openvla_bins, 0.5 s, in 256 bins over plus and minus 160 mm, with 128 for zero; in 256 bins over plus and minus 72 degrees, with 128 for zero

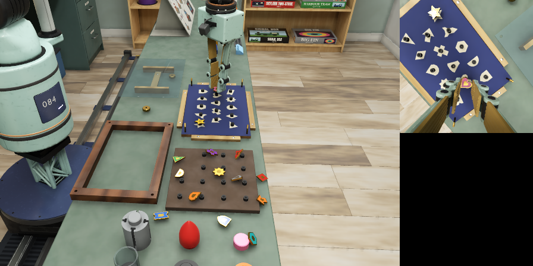R 59 -167 1123, -1 80 60, -65 -46 61, 26. Base. Camera 589, 0 -80 -60

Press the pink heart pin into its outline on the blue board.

128 138 135 128 128 128 0 128 128 128
